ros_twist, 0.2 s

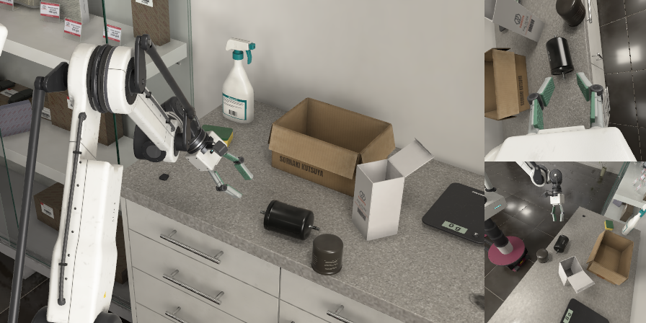R 720 150 159, 39 -52 -76, -90 -5 -43, 44. Camera -578 -754 1247, 69 48 -54, 57 -82 0

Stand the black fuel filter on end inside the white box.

twist: {linear: {x: 0.060, y: 0.043, z: -0.094}, angular: {x: -0.17, y: -0.17, z: 0.07}}
gripper: {position: 0.044}
